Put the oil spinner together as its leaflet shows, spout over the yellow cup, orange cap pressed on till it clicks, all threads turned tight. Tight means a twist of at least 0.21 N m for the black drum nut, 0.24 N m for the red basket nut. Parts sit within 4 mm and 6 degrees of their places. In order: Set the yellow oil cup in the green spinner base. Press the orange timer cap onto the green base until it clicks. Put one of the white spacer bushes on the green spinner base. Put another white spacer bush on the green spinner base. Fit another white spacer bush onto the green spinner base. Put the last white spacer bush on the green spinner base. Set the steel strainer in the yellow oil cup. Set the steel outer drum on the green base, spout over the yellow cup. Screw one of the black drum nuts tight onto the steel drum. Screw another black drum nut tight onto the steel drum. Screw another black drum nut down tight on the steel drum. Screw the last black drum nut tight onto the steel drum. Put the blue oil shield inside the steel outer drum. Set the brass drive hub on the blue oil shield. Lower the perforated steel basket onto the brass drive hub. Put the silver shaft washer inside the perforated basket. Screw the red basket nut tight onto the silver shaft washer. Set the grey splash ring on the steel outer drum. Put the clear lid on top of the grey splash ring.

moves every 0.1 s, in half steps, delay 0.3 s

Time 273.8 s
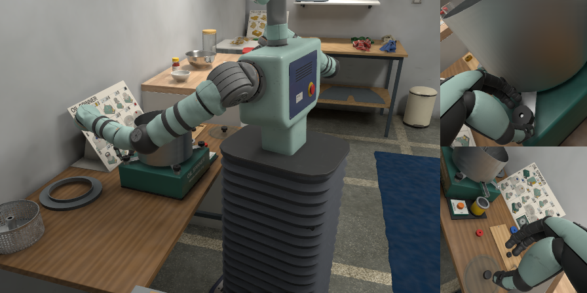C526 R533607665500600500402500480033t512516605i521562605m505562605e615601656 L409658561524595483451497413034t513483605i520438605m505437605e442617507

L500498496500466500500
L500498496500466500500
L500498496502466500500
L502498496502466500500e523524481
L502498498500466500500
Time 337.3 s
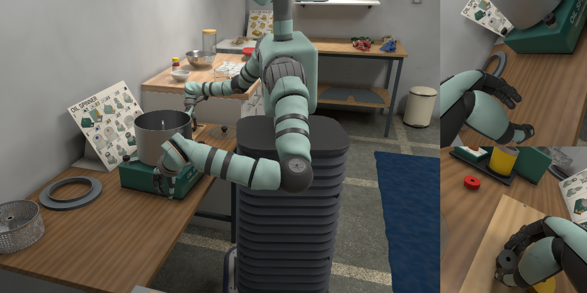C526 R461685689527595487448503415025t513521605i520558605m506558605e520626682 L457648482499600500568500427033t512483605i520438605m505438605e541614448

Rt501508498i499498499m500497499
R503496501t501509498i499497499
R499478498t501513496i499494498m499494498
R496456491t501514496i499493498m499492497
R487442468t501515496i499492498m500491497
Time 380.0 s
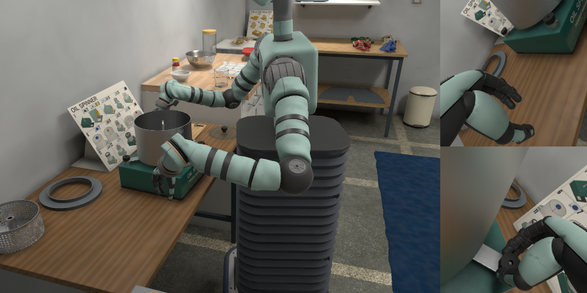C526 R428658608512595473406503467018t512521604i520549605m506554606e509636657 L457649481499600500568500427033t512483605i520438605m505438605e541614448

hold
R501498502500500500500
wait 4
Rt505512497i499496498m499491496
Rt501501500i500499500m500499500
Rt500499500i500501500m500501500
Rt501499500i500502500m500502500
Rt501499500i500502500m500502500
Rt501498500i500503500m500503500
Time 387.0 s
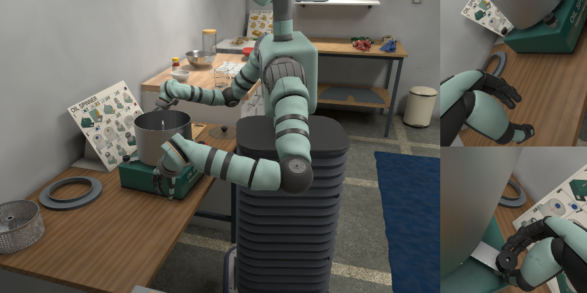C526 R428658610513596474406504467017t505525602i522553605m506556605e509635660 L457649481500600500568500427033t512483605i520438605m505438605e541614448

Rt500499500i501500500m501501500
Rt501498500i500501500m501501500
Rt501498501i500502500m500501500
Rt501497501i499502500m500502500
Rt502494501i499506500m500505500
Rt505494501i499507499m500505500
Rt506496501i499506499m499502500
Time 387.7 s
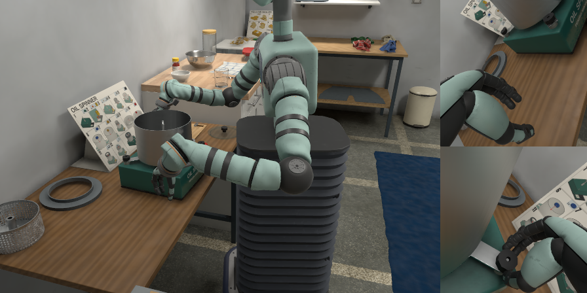C526 R429658610513596474405504468022t504523602i522556606m506558605e509635660 L457649482499600500568500427033t512483605i520438605m505438605e542614448

Rt506498501i499502500
hold
Ri500499500
Rt501500500i500499500
Rt501500500
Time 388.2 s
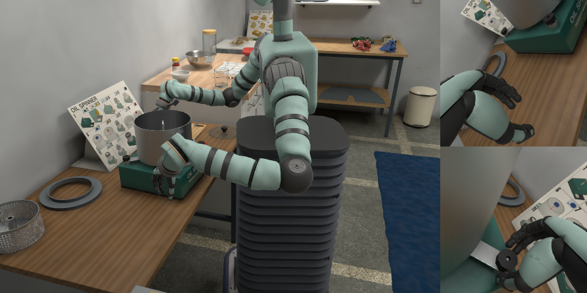C526 R429659610513596474405504468034t510517604i520563605m505563605e509635660 L457648482499600500568500427033t512483605i520438605m505438605e541614448

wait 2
Rt500497501i499504501m500496498
Rt500489502i497513502m499486490
Rt500480500i496521500m499476473
Rt501478498i496521497m500480465
Rt501484497i495514496m500481467
Rm501492481
Ri498502499m501498494
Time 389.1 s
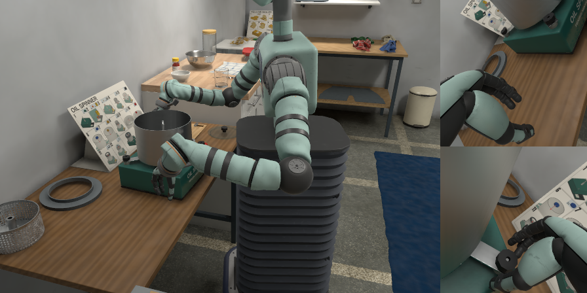C526 R428659610513596473405504468042t512509606i518571607m505556600e509635660 L457649482499600500568500427033t512483605i520438605m505438605e542614448

Rm501500496
hold
Rm500500498
hold
R503496501
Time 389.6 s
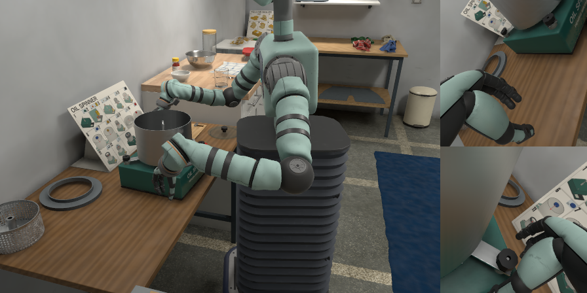C526 R429658610512596474405503468060t513490603i513589603m505536565e509635660 L457648482499600500568500427033t512483605i520438605m505438605e542614448

hold
hold
hold
hold
hold
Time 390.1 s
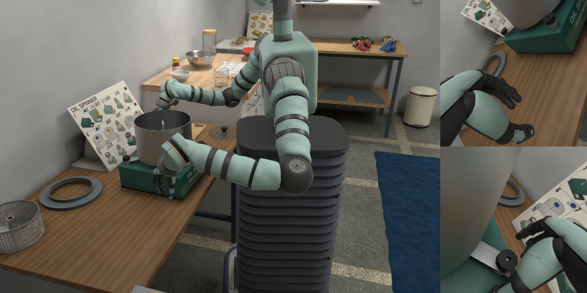C526 R429658610513596474405504468060t513490603i513589603m505536563e509635660 L457648482499600500568500427033t512483605i520438605m505438605e542614448

hold
R502498506t500501501i500498501
R501498523t500506502i500492502
R500500548t500513503i500487503m500500499
R497504574500502500500t500505501i500495501
R495508597500504500500t500503501i500497501
R494510604498504501500t500509501i500490501m500500498e518490534
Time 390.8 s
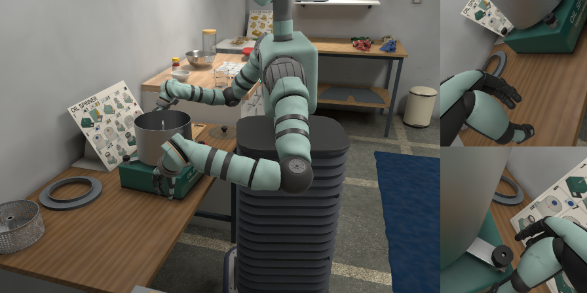C526 R428659612513596474405504468057t513491604i513586605m505536563e509634661 L457649481499600500568500427033t512483605i520438605m505438605e541614448

R495512605498504501500t500501499i500500499m500500501e516490528
R494514604500504500500t500505500i500496500m500501500
R491514602500504500500t500513500i500488500m500500498
R489518601500504500500t500497499i500502499m500500501
R489522601500506500500i500508499m500500501
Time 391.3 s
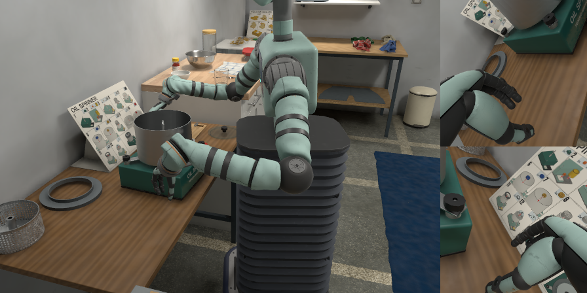C526 R426662640512595472404503471041t513502606i513575606m505536562e514632670 L457648482499600500568500427033t512483605i520438605m505438605e542614448

R490530594
R490540584500504500500
R495544553
R499540524
R501524508
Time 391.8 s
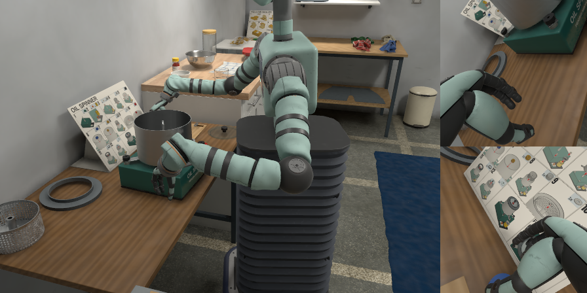C526 R423668665511595471403503474044t513501605i513578606m505537562e513626676 L457648482499600500568500427033t512483605i520438605m505438605e542614448

hold
hold
hold
R502514499502502499500
R501530497
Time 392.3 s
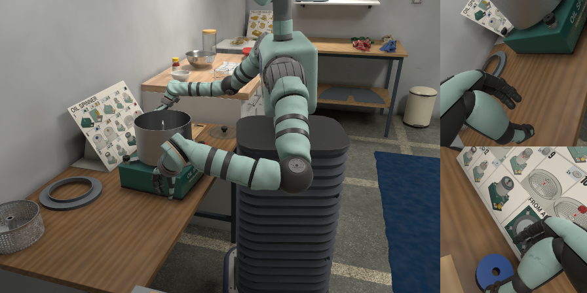C526 R422677672511595470403503475046t513499604i513579606m505537562e509625675 L457648482499600500568500427033t512483605i520438605m505438605e542614448

R503532497
R504528499t500503500i500498500
R502524499t500505500i500496500
R502522499t500505500
R502512499t500505500i500496500
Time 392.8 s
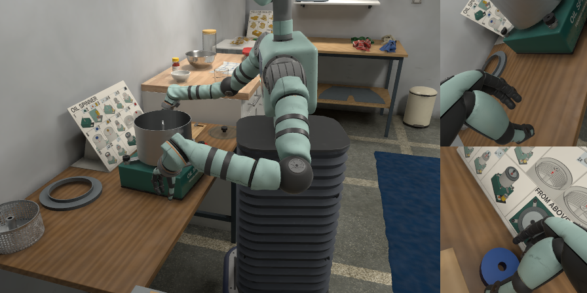C526 R423683672511595471403504476046t513499604i513579606m505537562e508626673 L457648482500600500568500427033t512483605i520438605m505438605e542614448

Rt500505500i500496500
R503498501i500496500
Rt500504500i500496500
Rt500503500i500496500
Rt500499500i499500500
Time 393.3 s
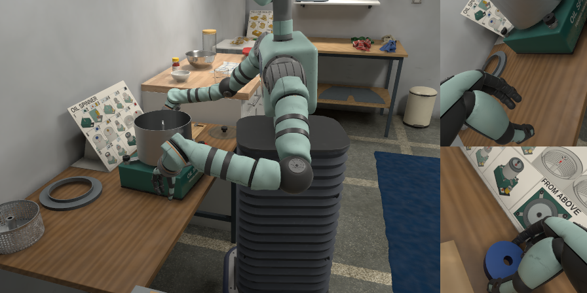C526 R423688672511595471403504476036t513506604i513573606m505537562e507626671 L457648482499600500568500427033t512483605i520438605m505438605e542614448

Rt500503500i500496500
Rt500508500i500492500m500500497
Rt500510500i500490500
Rt500510499i500490499
Rm500500497
Ri501490499
Rm500500497
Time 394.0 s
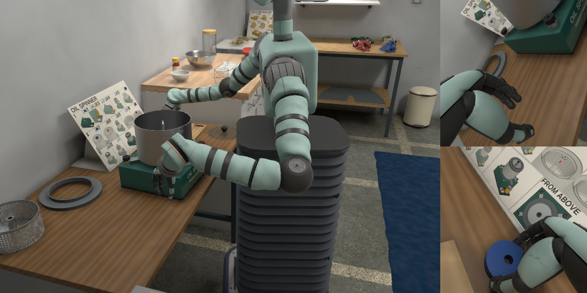C526 R423688672511595471403504476032t513509605i512571605m505537559e507626671 L457648482499600500568500427033t512483605i520438605m505438605e542614448

Rm500500497
hold
R502494499
R502472499m500500498
R500446500
R501418497
R504400494
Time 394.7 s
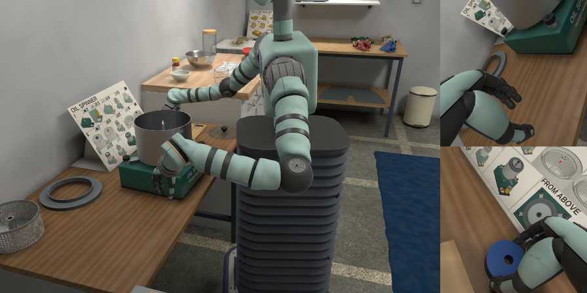C526 R423687672511595471403504476032t513509604i513571605m505537555e507626671 L457648482500600500568500427033t512483605i520438605m505438605e542614448

R506394483498500501500
R507394474e510486524
R509396462e506486519
R511400452
R514408438
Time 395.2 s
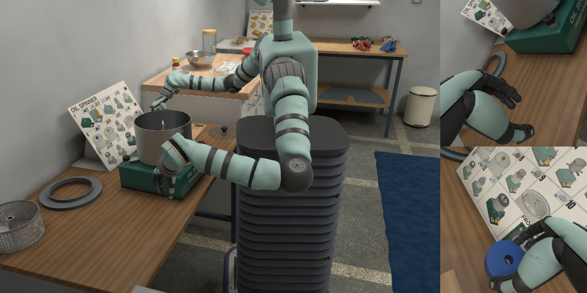C526 R423663669510595472403504477032t513509604i513571605m505537553e512624679 L457648482499600500568500427033t512483605i520438605m505438605e542614448

R517416429
R518424420
R519434413
R519442408e477492490
R522450405e472494483
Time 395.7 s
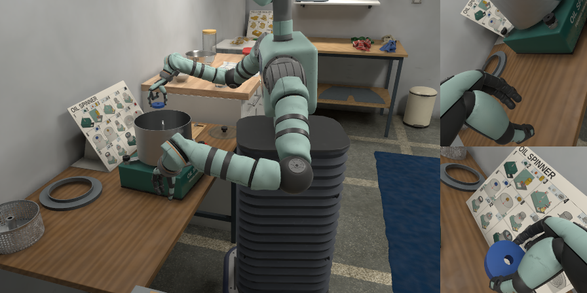C526 R427638653510595472403503477032t513509604i513571605m505537553e513620684 L457648482499600500568500427033t512483605i520438605m505438605e541614448

R523456401e467494481
R523462401e463494476
R523468401e458492471
R524470398e455492464
R524472398e453492456
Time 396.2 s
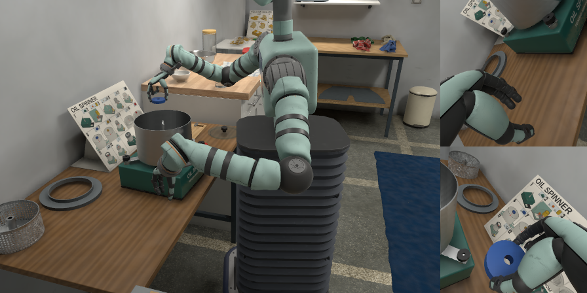C526 R432625627510595471403504477032t513509604i513571605m505537553e506617681 L457649482500600500568500427033t512483605i520438605m505438605e541614448

R524472398e451490453
R524476398498500501500e453490446
R524482398e454492439
R524494402e461498436
R522506414e473506438
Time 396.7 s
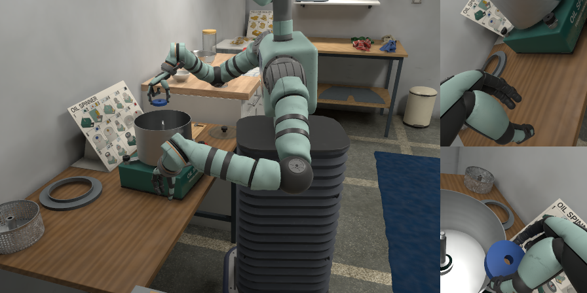C526 R438618598510595471403504477032t513509604i513571605m505537553e494614671 L457649482500600500568500427033t512483605i520438605m505438605e541614448

R516520444
R509530475
R504520494
hold
hold
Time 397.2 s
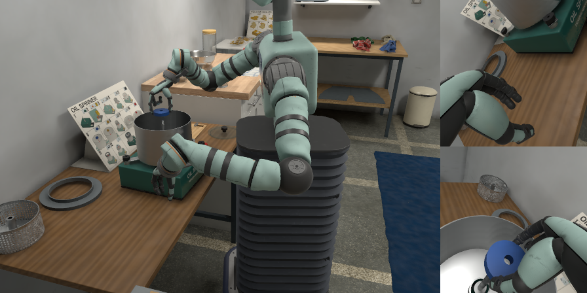C526 R443620576510595471403503477032t513509604i513571605m505537553e485614655 L457649481500600500568500427033t512483605i520438605m505438605e541614448

hold
R504506500
R506516500501500497500
R505520502t502509500m500501499
R503522503
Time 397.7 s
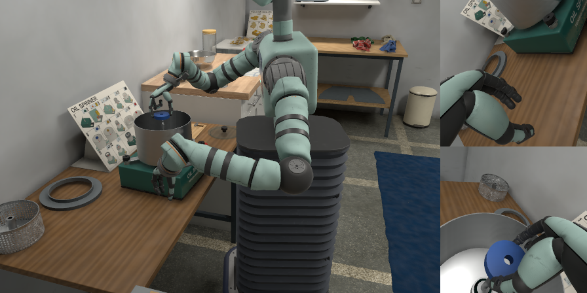C526 R443623575510595471403503477032t513509604i513571605m505537553e486616654 L457649482499600500568500427033t512483605i520438605m505438605e542614448

R503524503
R501526502
R501536502
R503550501
R503562501
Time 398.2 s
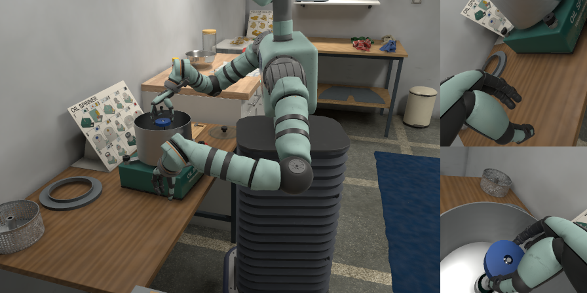C526 R444630575512595471403505477033t514509605i513571605m505538552e489620655 L457648482499600500568500427033t512483605i520438605m505438605e542614448

R503566501
R503558501
R503546501t500510499
R503532501
R503520503
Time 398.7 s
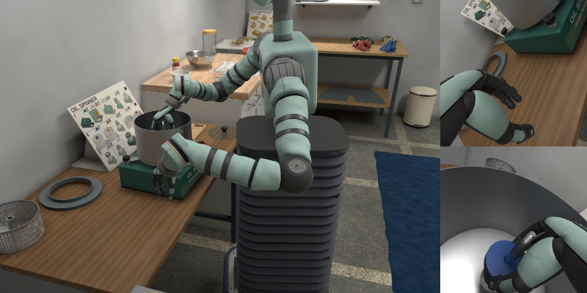C526 R443646575512595471403505477033t514509605i513571605m505538552e496627655 L457648482499600500568500427033t512483605i520438605m505438605e541614448

R503508503
hold
hold
Rt500505500i500495500
Rt500499500i500499500
